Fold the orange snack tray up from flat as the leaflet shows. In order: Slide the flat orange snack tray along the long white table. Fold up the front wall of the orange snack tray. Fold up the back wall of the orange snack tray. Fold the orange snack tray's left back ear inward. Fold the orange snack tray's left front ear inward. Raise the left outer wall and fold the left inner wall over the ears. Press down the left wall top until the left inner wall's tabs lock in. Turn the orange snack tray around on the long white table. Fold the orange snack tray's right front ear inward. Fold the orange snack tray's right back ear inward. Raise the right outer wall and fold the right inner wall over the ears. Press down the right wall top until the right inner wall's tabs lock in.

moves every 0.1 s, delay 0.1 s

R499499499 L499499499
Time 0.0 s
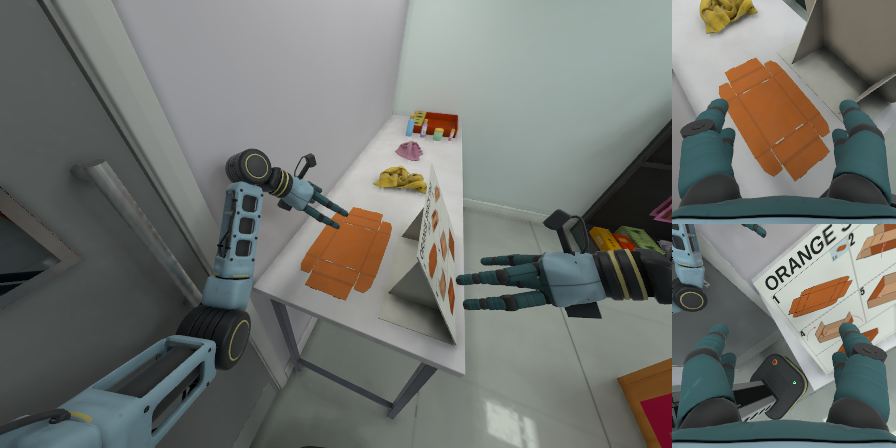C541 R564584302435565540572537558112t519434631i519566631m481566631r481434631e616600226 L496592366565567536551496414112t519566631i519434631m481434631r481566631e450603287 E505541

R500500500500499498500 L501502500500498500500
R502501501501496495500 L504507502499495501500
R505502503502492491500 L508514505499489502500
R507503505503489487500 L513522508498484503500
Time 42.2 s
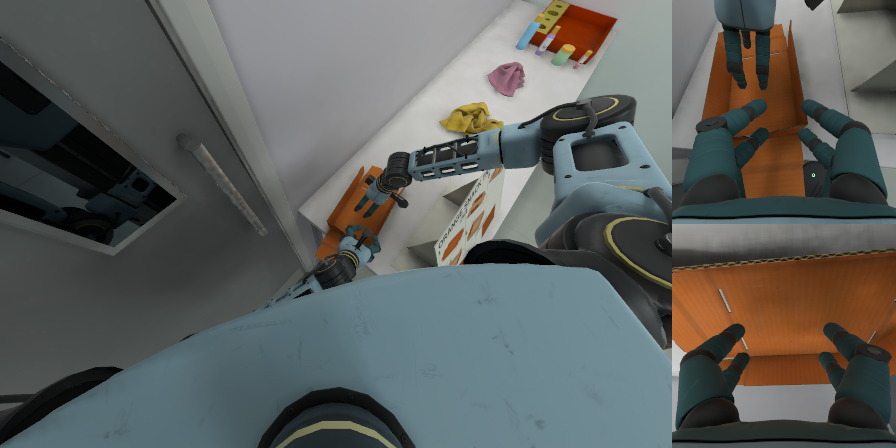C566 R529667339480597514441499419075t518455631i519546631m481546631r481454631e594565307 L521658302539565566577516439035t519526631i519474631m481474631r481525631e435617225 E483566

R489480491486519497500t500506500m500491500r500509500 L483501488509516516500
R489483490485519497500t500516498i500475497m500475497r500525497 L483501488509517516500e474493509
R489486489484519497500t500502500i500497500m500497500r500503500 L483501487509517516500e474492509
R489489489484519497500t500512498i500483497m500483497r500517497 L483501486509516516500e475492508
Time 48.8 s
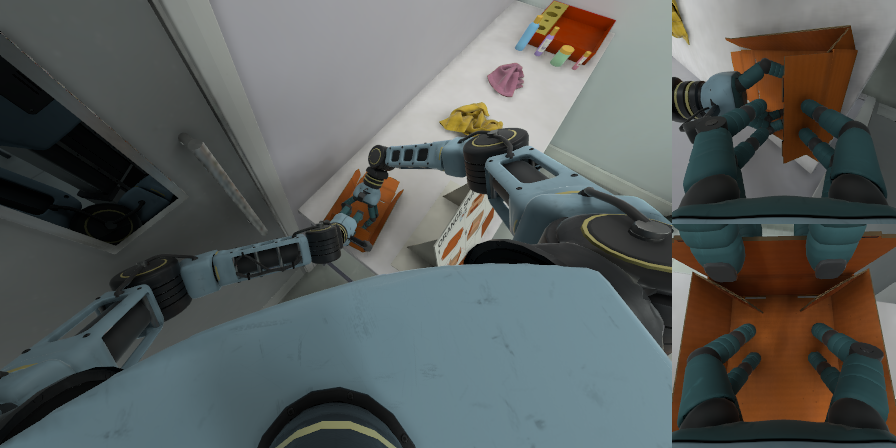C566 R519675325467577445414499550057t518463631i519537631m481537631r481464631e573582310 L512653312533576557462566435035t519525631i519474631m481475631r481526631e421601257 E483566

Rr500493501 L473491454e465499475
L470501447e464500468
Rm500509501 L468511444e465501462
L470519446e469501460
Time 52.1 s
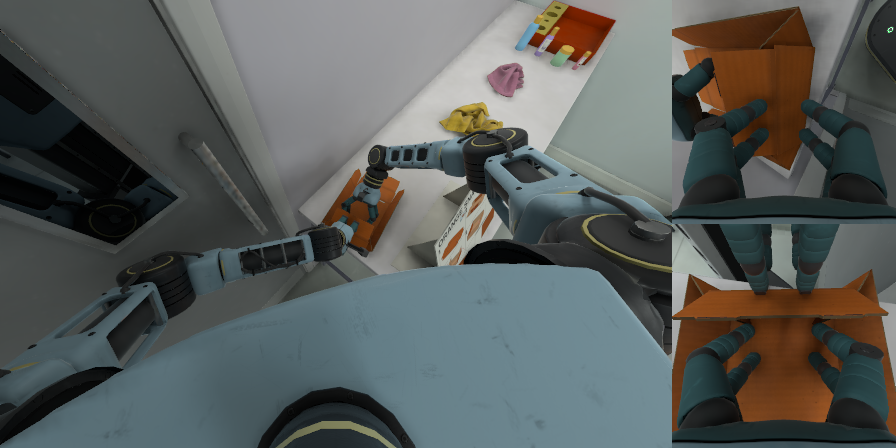C566 R519674325468577445413500550059t518462631i519537631m481537631r481464631e573582311 L510667309524587543456550425034t519525631i519475630m481474631r481526631e427601260 E483566

Rr500486500 L500508500495500502500i500500501m500501500
L499512499491500504500
Rt501503500r500485500 L499515498488500506500m500503500
Rt501505500 L499516498488500506500
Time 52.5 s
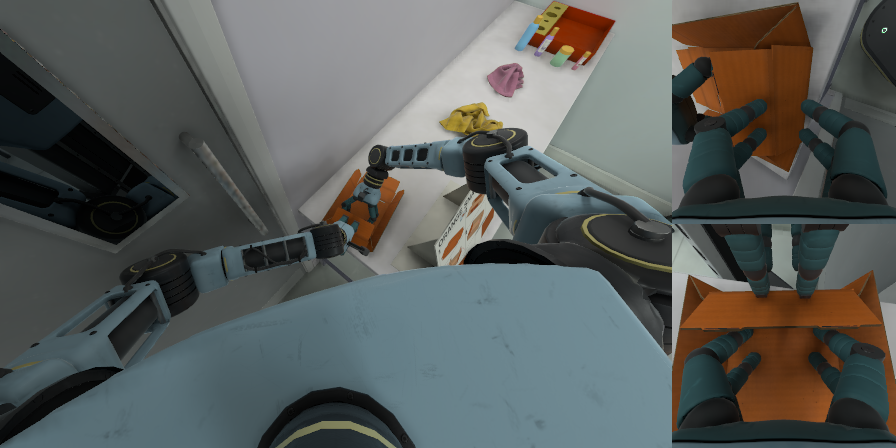C566 R519674325468577445414499550063t518460631i519539631m481537631r481465631e573582311 L510668309522590538455544422036t519525631i519473631m481470631r481526631e429600262 E483566

L499517498490500506500m500507500
Rt502506500i500497500r500484500 L499517499492501505500m500509500
Rt502507500i500496500 Li500505500m500511500
Rr500483500 Li500507500m500513500
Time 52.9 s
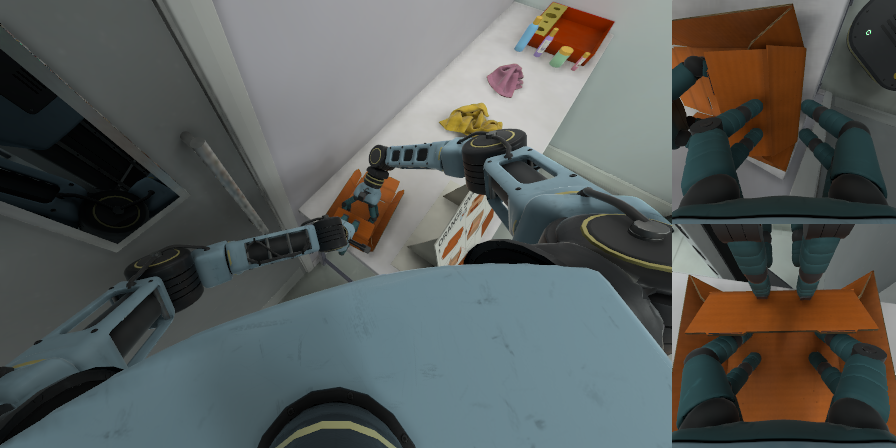C566 R519675326468577445414499550064t517460631i519539631m481537631r481465631e573582311 L510668309520592534455540420039t519525631i519470631m481467631r481526631e430600263 E483566

Rt503508500i500495501 Lm500515500
Rt503509500m500512500r500482500 Li500509501m500516500
Ri500494501 Lm500517500
Rt503510500 Li500510501m500519500
Ri500493500 L499512499495500503500m500519499
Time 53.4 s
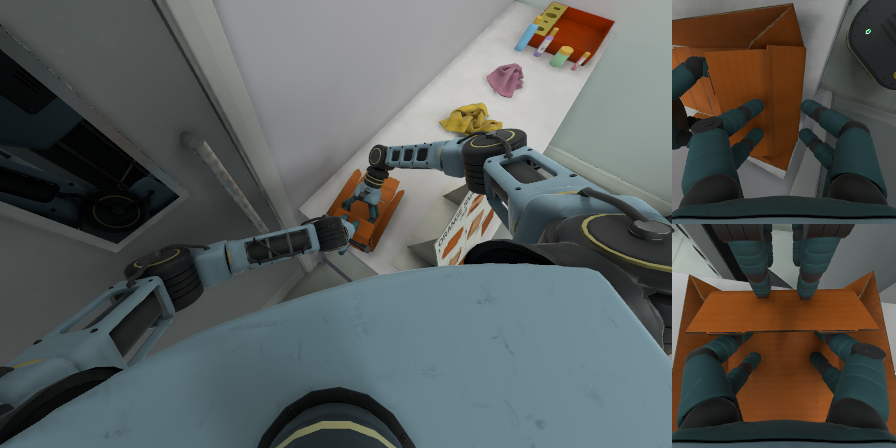C566 R519674326468577445413499550063t518460631i519539631m481539631r481465631e573582311 L510667309520592535454540420038t519525631i519471631m481469631r481526631e430600263 E483566

Rt503511499r500481499 L499507499495500502500i500511500m500520499
Ri500493500m500509500 L499503499496500502500m500520498
Rt502511499r500480499 L499499500498500502500m500502500e501496504
Rt501510499i500497499m500508500 L499498501i500508500m500491500
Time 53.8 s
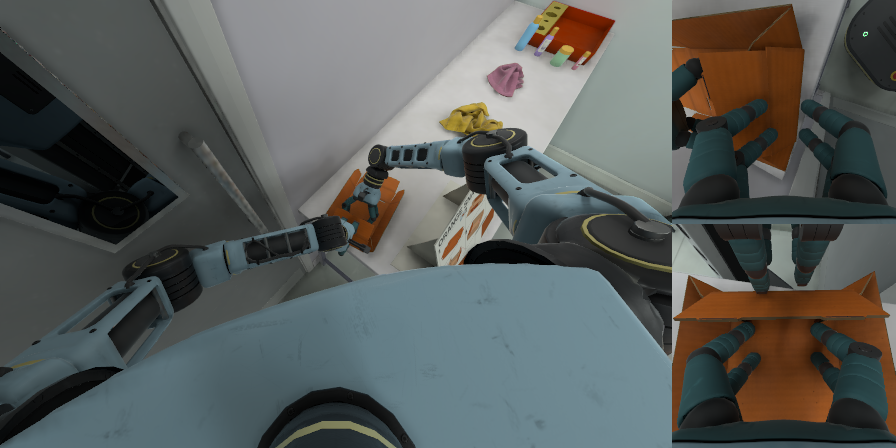C566 R519674325468577445413499550048t521469631i519534631m481538631r481463631e573582311 L509667308519592533454538420030t519525631i519479631m481487630r481526631e430599262 E483566

Rt499497501i500502500 Li500503500m500488501
Rt498493501i500504500 Li500501500
Rt498492501r500483500 Li500496500m500493500
Ri500503500 Li500493500
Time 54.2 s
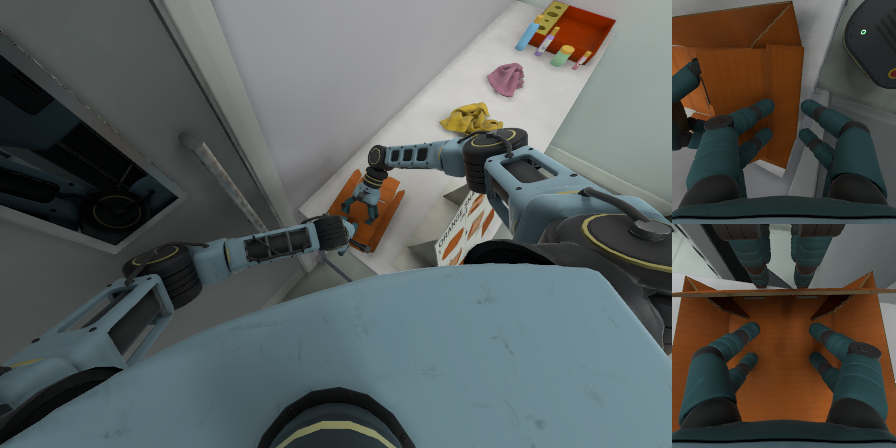C566 R519674325468577445414500550054t519465631i519535631m481538631r481461631e573582310 L509666308518593533454537420027t519525631i519482631m481478631r481526631e430599263 E483566

Rm500509501r500484500 Li500493500m500494500
Lm500495501
Rr500485501 Li500496500m500495501
Rr500486501
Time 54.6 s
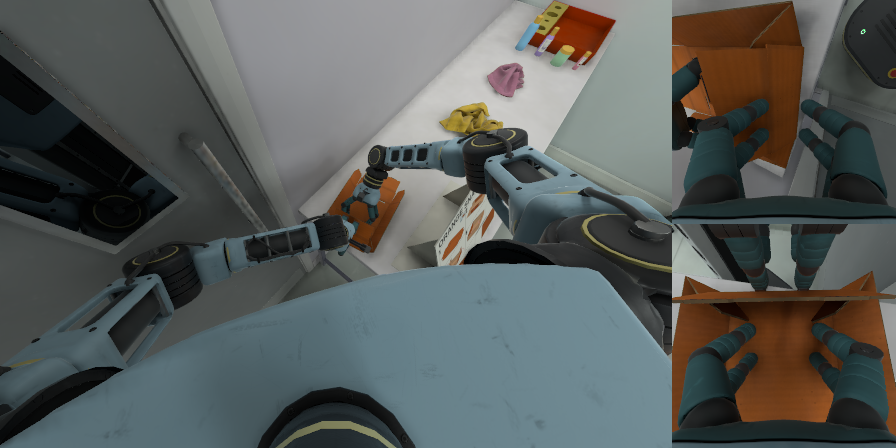C566 R519674325468577445414500550057t519463631i519537631m481538631r481461631e573582310 L509666308518593533454537419033t519525631i519476631m481474631r481526631e430598263 E483566

Rm500509502
L501502500501500499500i500499500
Rr500487500 L501507502503500498500m500498501
L502512502
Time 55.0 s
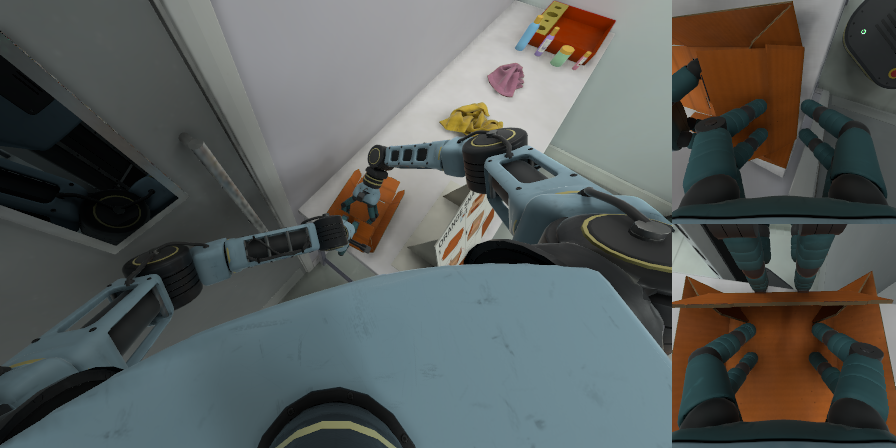C566 R519674325468577445414500550057t519463631i519537631m481537631r481461632e573582310 L509667308519592534454539420035t519525631i519474631m481473631r481526631e430599263 E483566

Rm500509501r500488500 L501514501500501500500
L500514500497501502500m500500501
Rr500489500 L499513499494500503500m500502500
Ri500496501 L500512499494500503500
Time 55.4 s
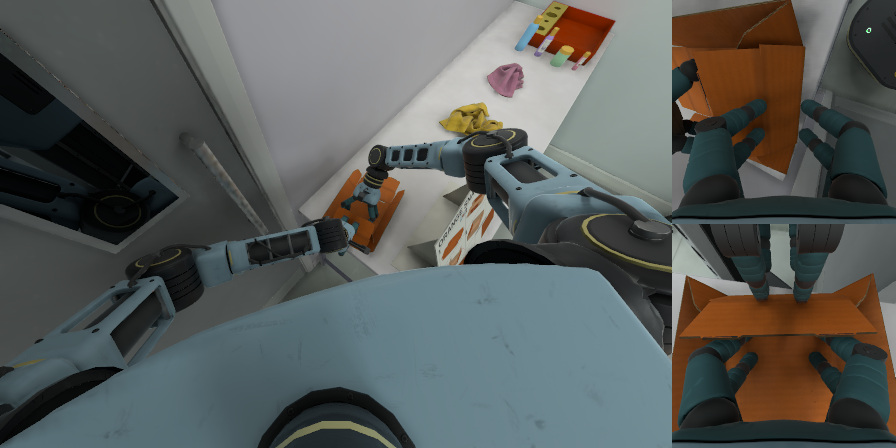C566 R519674325467577445414499551062t519463631i519542631m481537632r481461632e573582311 L510669309519592534454539420035t519525631i519474631m481468631r481526631e431599263 E483566

Ri500494501 L500510499m500507500
Ri500492501m500508500r500490500 Lm500509500
Ri500491501 L499508499496500501500m500511501
Ri500490501r500491500 Lm500513500
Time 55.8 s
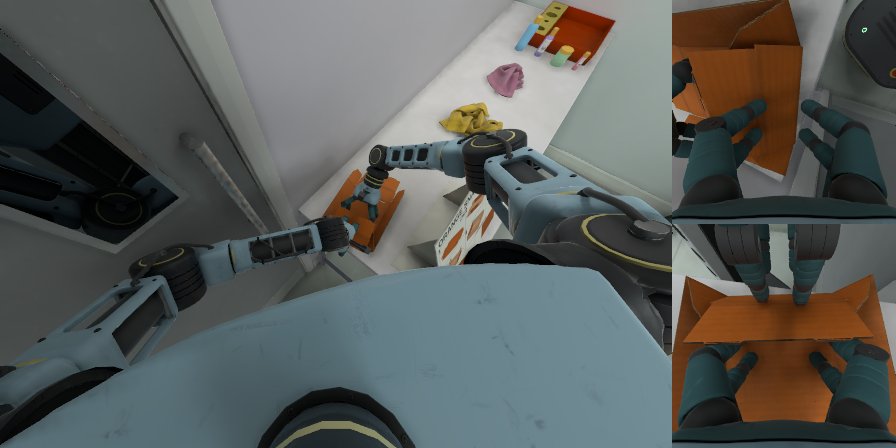C566 R519674325466576445414499551063t519463631i519543631m481537632r481461632e573582311 L510670308518593533454537420035t519525631i519474631m481467631r481526631e432599263 E483566

Ri500489501 Lm500514500
Ri500488501r500492500 Lm500512500
Ri500487500m500508499 L499504499497500500500m500512500
Ri500486500r500493500 L498498497499500499500m500512500
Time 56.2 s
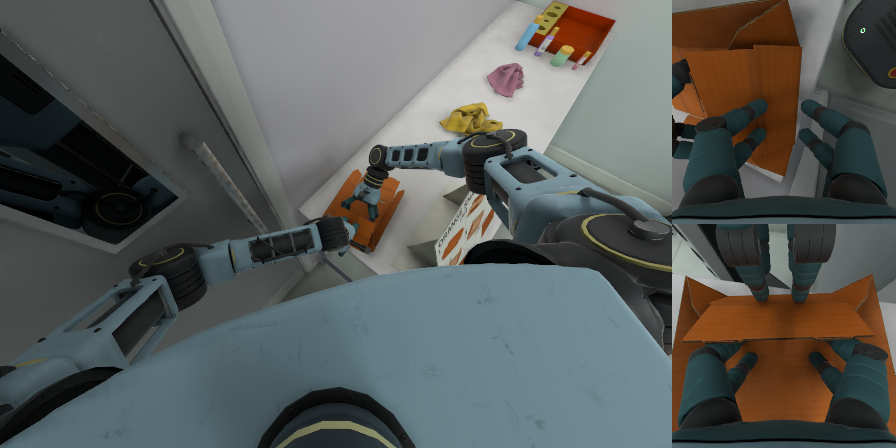C566 R519674325466576445414499551062t519463631i519541631m481537632r481461631e573582310 L510670308518593532453537419034t519525631i519475631m481471631r481526631e432599263 E483566

L497491494502500498500m500513499
Ri500489499m500507500r500494500 L495484490505500497500
Ri500501500r500493501 L492478485507500495500m500512498
Ri500507500m500506501r500494501 L488476479510500494500m500503499
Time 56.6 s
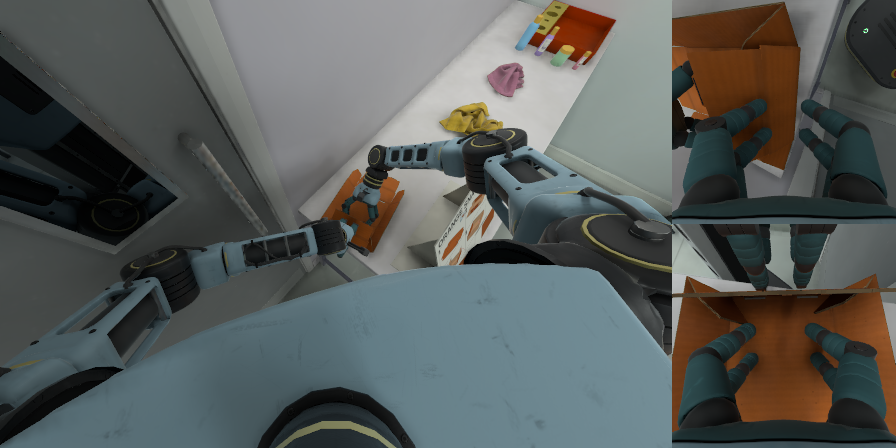C566 R519674325468577445414500551049t519463631i519529631m481539630r481462630e573582310 L508665306520591536454542421034t519525631i519475631m481482631r481526631e426599261 E483566

Rm500505501 L484478473511500493500m500494500
Ri500506500m500505502 L481483467512500493500m500492500e462500475
L480488464511500493500m500493500
Rt500499499m500504502 L480495463509500494500
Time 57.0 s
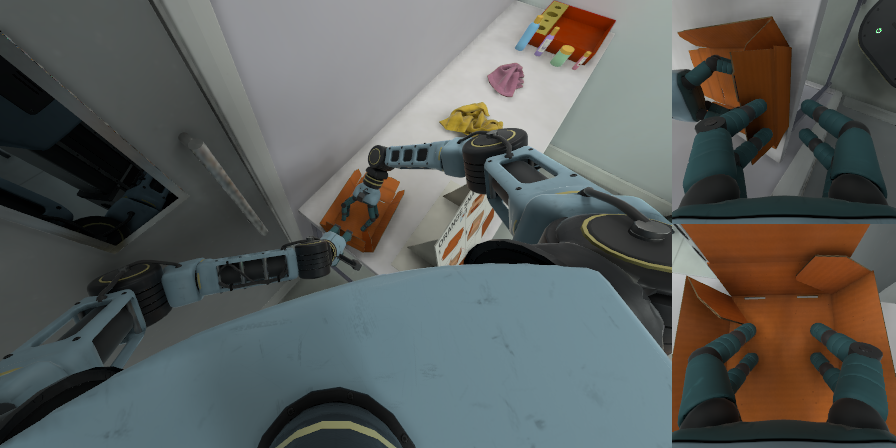C566 R519675325468577445414500551057t519463631i519536631m481539630r481462631e573582310 L503659297527584547458555427035t519525631i519474631m481477631r481526631e415600254 E483566

Rm500504502r500495502 L482500465507500495500
L485504472505500497500
Rm500503502 L490505481
Rt500500501r500496502 L495504489
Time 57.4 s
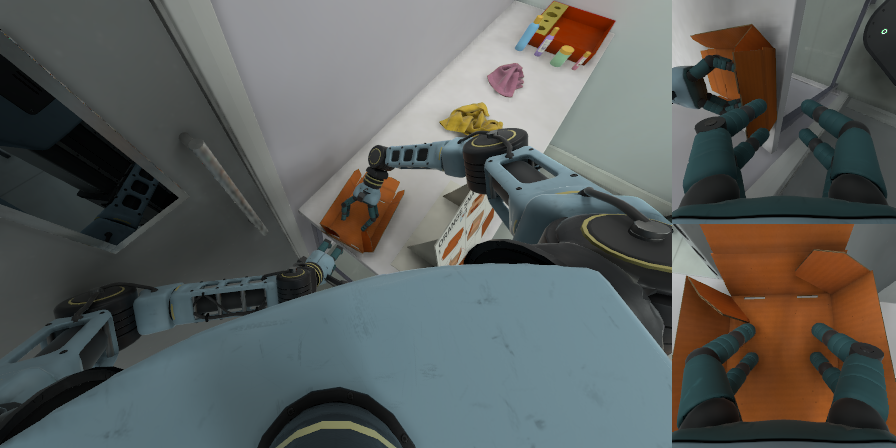C566 R519674325468577445414500551058t519463630i519537631m481539631r481462631e573582311 L498660288531579553461561431035t519525631i519474631m481475631r481526631e408600245 E483566

hold
hold
Rm500502501
Rr500497501
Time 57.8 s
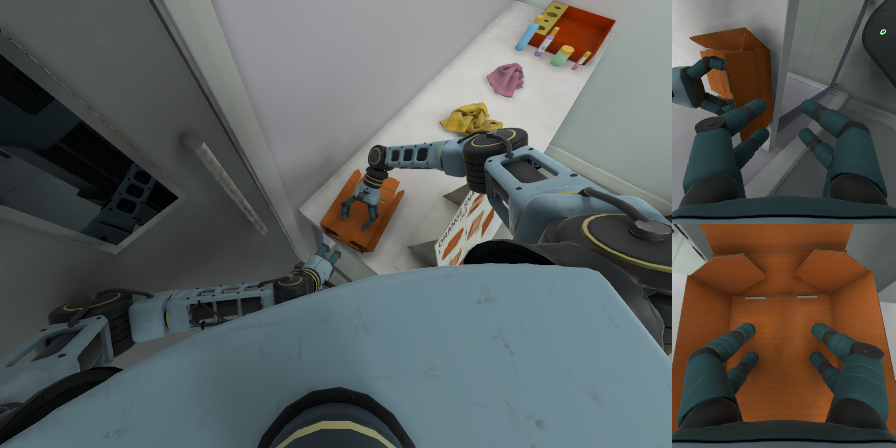C566 R519674325468577445414500551058t519463631i519537631m481538631r481462632e573582311 L497660286531579553461561431035t519525631i519474631m481475631r481526631e407601244 E483566

hold
Rr500497500
Rm500501501
Rr500498500 L496499503502498501500
L492496507504494503500
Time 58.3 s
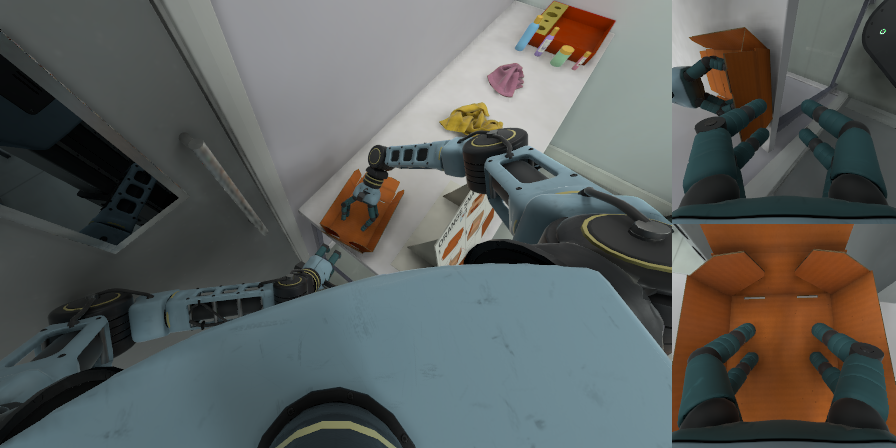C566 R519674325467577445414500551058t519463631i519537631m481538631r481461631e573582310 L497660286531579553461561431035t519525631i519474631m481475631r481526631e407601244 E483566

Rr500499501 L485492514507489505500
Rm500500502 L480489520509484508500
L475487525510482510500e509505502
Rr500500501 L473487529511480512500e511505506
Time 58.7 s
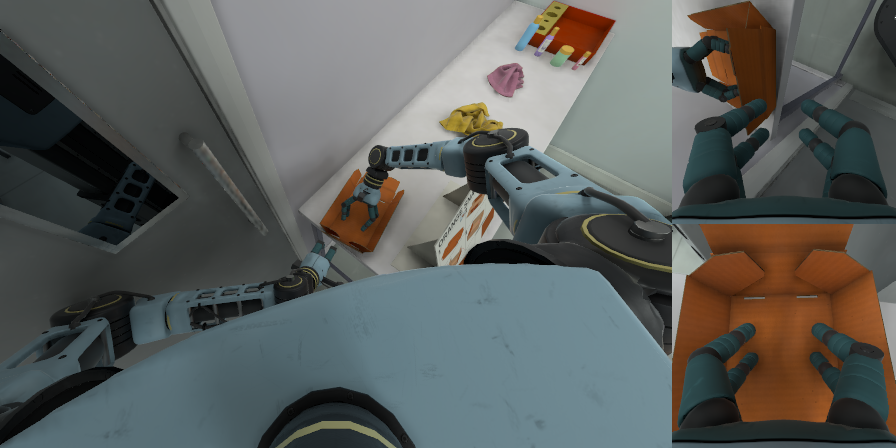C566 R519674325467577445414499551058t519463631i519537631m481538631r481461631e573582311 L491657292516576563466565432035t519525631i519474631m481475631r481526631e408602243 E483566

Rm500500501 L472489533509482513500
Rm500499501 L473491537506484514500
L479495544503488515500
Rr500501501 L485500552499491516500
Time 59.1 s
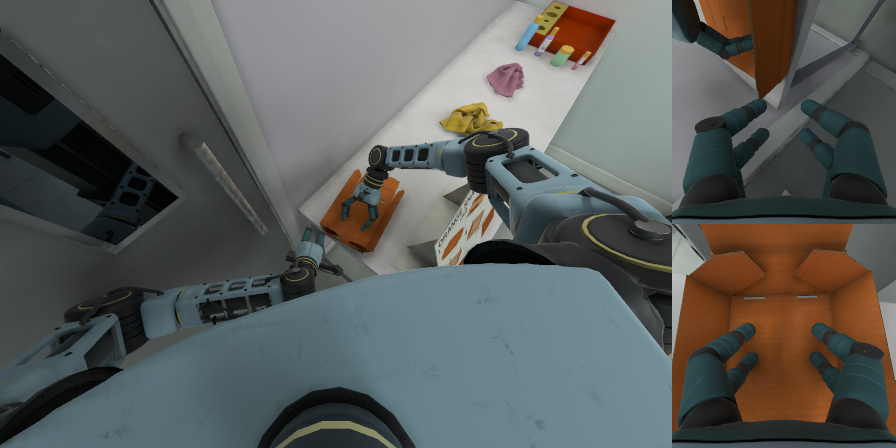C566 R519674325467577445414499551058t519463631i519537631m481538631r481462631e573582311 L483654302496571570469566431035t519525631i519474631m481475631r481526631e412603247 E483566

L494505553496495515500e530496531
Rm500498501 L502510549493498513500e533495532
L509516545489501509500
Rr500502501 L512522541485504506500
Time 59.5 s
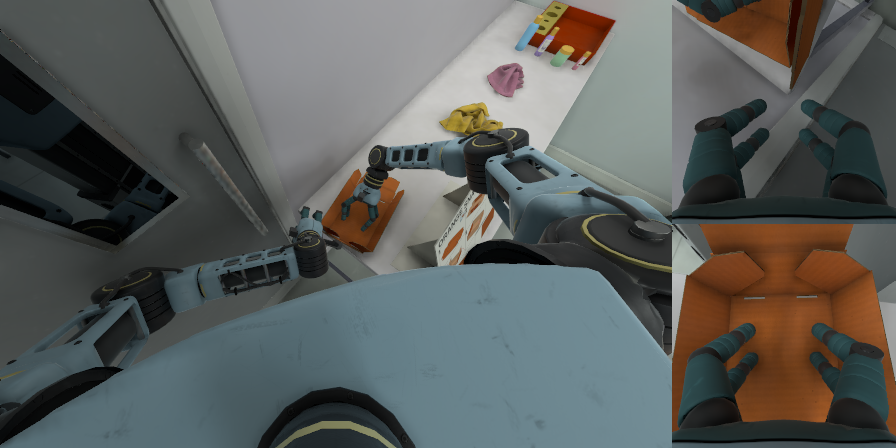C566 R519674325467577445414499551058t519463631i519537631m481538631r481461631e573582310 L481656318481572566463557427035t519525631i519474631m481475631r481526631e422602257 E483566

L512524535481506503500
Rm500497501 L511523529480507501500
Rr500503501 L512518519480508498500
L513511511481508495500
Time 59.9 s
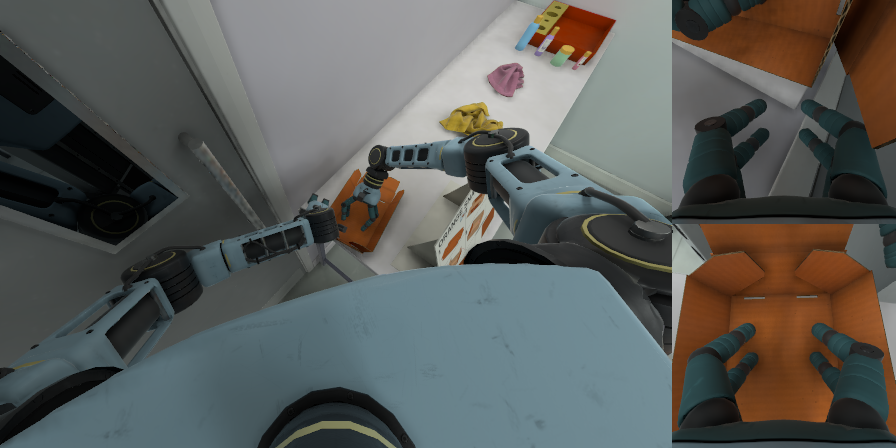C566 R519674325467577445414499551058t519463631i519537631m481538631r481461631e573582310 L484664329480583552456540419035t519525631i519474631m481475631r481526631e432599263 E483566

L516506502483507493500
Rm500496501r500504501 L518503497485507493500
L516501495489505494500
L511500496493503495500
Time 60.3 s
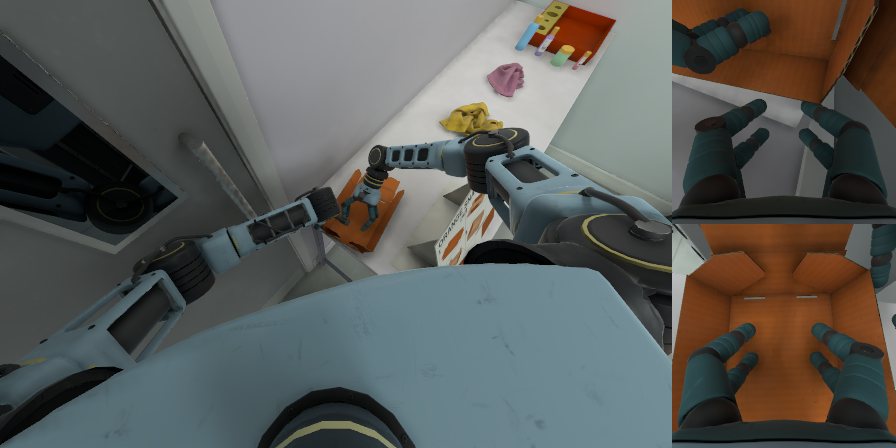C566 R519674325467577445414499551058t519463631i519537631m481538631r481461631e573582310 L489666329489592537452527417035t519525631i519474631m481475631r481526631e436598265 E483566

L506491498498499494500t500501500
Rm500495501r500505501 L503479499502495492500
L505469492505495490500
L508464483506497489500e474501492
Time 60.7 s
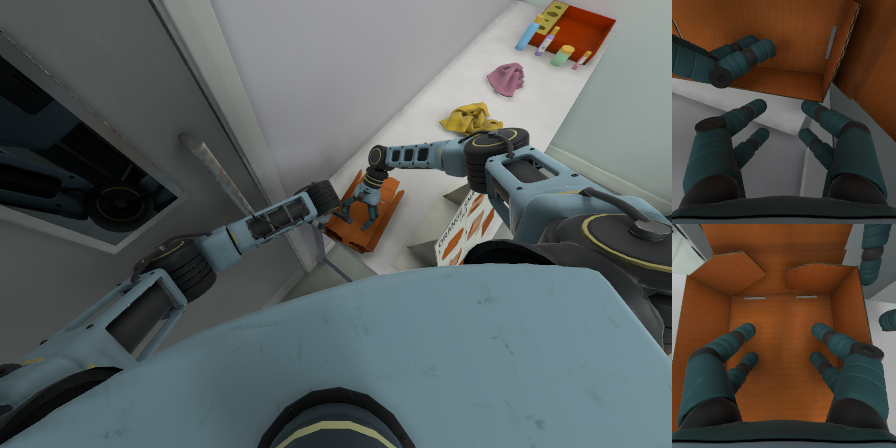C566 R519674325467577445414499551058t519463631i519537631m481538631r481462631e573582310 L492662328496594534455529416035t519526631i519474631m481475631r481526631e432598264 E483566

L517467470507501489500e476503488
Rm500494501r500506501 L526472460507503489500e483507486
L538481456506506489500e494510486
L547489457504508489500
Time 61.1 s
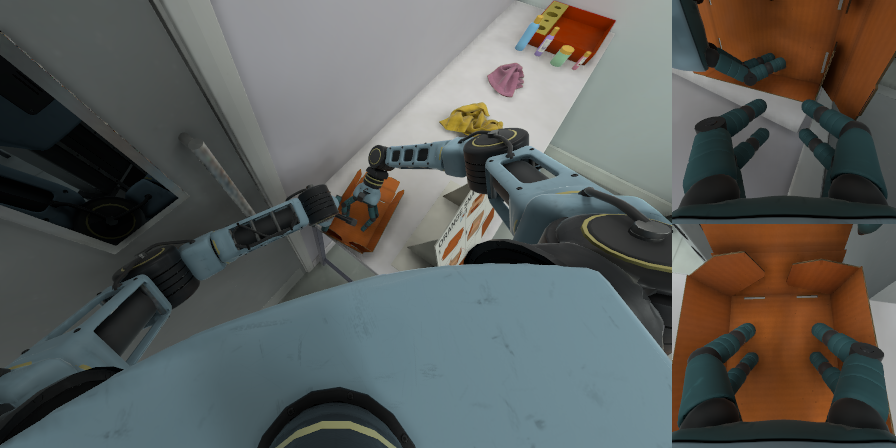C566 R519674325467577445414500551058t519463631i519537631m481538631r481462631e573582310 L498652319507591541458540419035t519526631i519474631m481475631r481526631e426600261 E483566

Rr500507501 L555495459502510488500
Rm500493500 L559498461501511487500
L559499463501511487500
Rm500492500 L557500465501510486500
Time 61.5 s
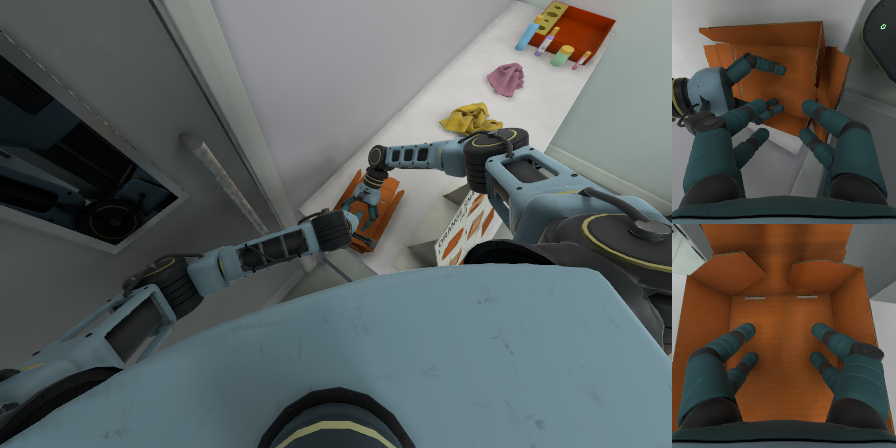C566 R519674325467577445414500551058t519463631i519537631m481539631r481462631e573582310 L515650306523588542456548424035t519526631i519474631m481475631r481526631e432604257 E483566

L552508469503507484500
Rr500508501 L547519474505505482500
Rr500508500 L539529481507504485500e513513481
Rm500491500 L532535489508504491500
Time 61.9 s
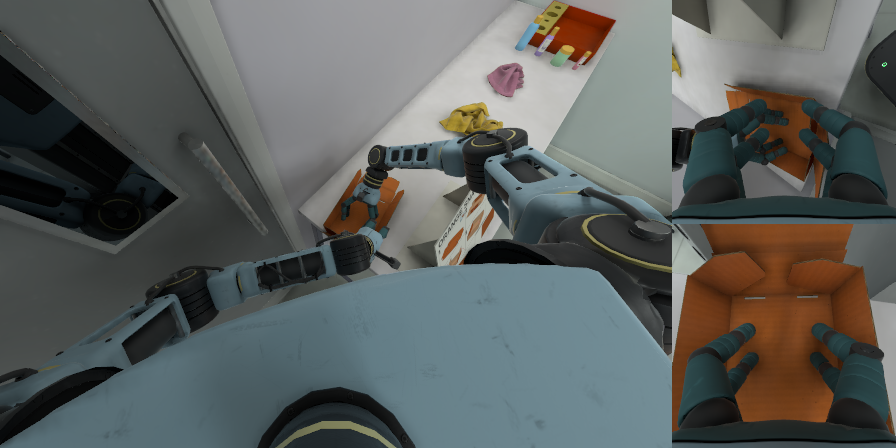C566 R519674325468577445414500550058t519463631i519537631m481539631r481462631e573582310 L532653297540581543459558430036t519526631i519474631m481475631r481526631e437608252 E483566

Rm500491501 L524536496509505501500
L519532503510506510500
Rm500490501r500509501 L509523508510503516500
L499514511509500518500
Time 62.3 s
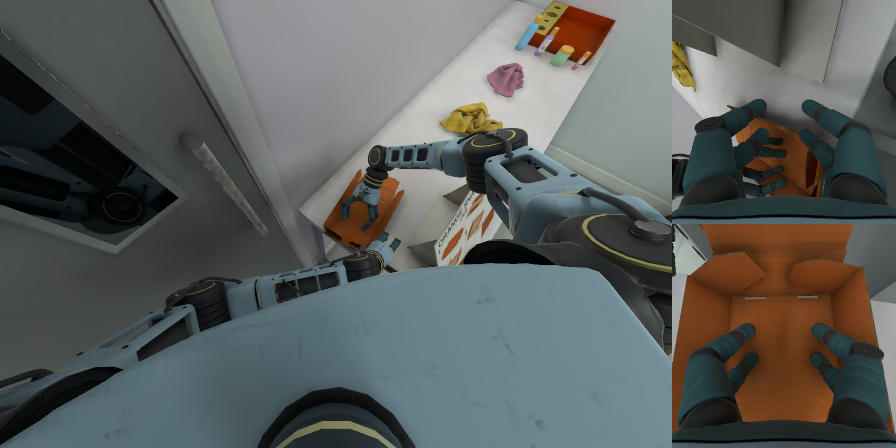C566 R519675325468577445414500551058t519463631i519537631m481539631r481462631e573582311 L540664296542577549455564438036t519526631i519474631m481475631r481526631e446610251 E483566

Rm500489501 L491507511508497517500e518494510
Rr500509500 L486503511506496515500e512491515
L488502508504496510500r500500501e507492513
Rm500488500 L492502503503496505500
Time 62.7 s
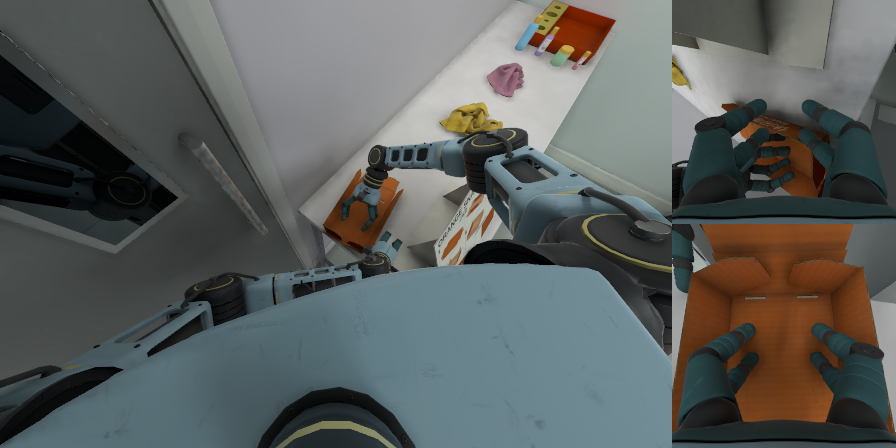C566 R519674325467577445414500551058t519463631i519537631m481539631r481462631e573582311 L538666299527578556445560442036t519526631i519474631m481475631r481525630e450607254 E483566

L495502490503493497500e497507489
Rm500487500 L495503475504490490500e491514476
Rr500510500 L489503464504490487500
L482502458504494486500
